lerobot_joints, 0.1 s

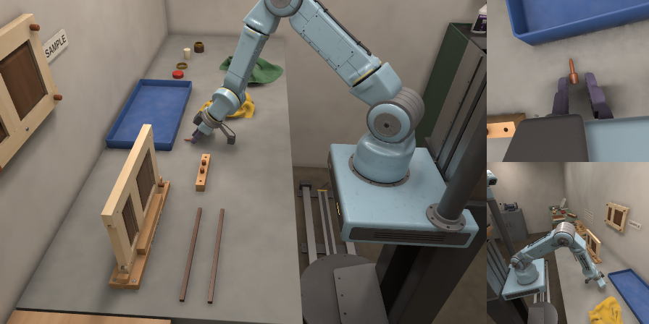R joints 33 51 18 114 1 -19 -18, 609 -155 17, 59 0 -81, 1 -100 0, 24. Torso joints 583. Base. Camera 408 843 745, 3 -77 -63, -100 -6 2
{"j1.pos": 33.3, "j2.pos": 50.8, "j3.pos": 18.1, "j4.pos": 114.0, "j5.pos": 1.0, "j6.pos": -19.2, "j7.pos": -17.6, "grip.pos": 34, "t1.pos": 582.8, "forward.pos": 0.0, "left.pos": 0.0, "turn_left.pos": 0.0}

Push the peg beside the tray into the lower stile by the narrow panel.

{"j1.pos": 33.3, "j2.pos": 50.8, "j3.pos": 18.1, "j4.pos": 114.0, "j5.pos": 1.0, "j6.pos": -19.2, "j7.pos": -17.6, "grip.pos": 1, "t1.pos": 582.8, "forward.pos": 0.0, "left.pos": 0.0, "turn_left.pos": 0.0}
